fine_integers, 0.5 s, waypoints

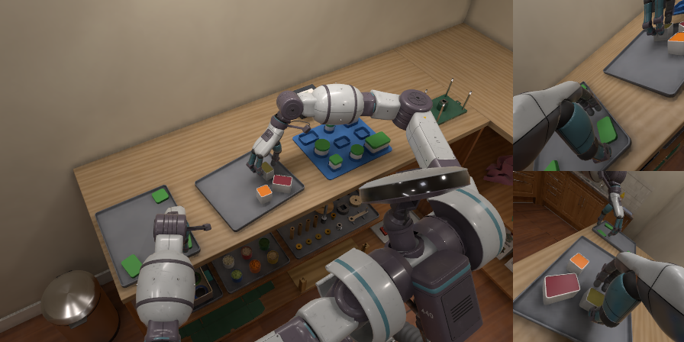R 711 53 59, 0 -1 -100, -4 100 -1, 44, tips 21 26 153, 34 91 155, 9 91 154. L 619 448 51, 0 1 -100, -96 29 0, 76, tips 21 -10 153, 34 -107 155, 9 -106 155. Base. Camera -148 640 1248, 55 -35 -76, -55 -84 -1
71067,5296,5909,586,-31389,126,4430,2135,2596,15299,3393,9059,15464,872,9075,15420,61851,44821,5070,-18760,25179,91,7604,2143,-1037,15311,3396,-10712,15498,947,-10650,15465,0,0,0

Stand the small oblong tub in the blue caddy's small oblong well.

71023,5269,4499,583,-31402,119,4388,2144,2585,15298,3366,9033,15460,869,9080,15415,61881,44804,4737,-18650,25261,91,6304,2146,-1808,15310,3394,-9991,15400,943,-10012,15369,0,-13,-2
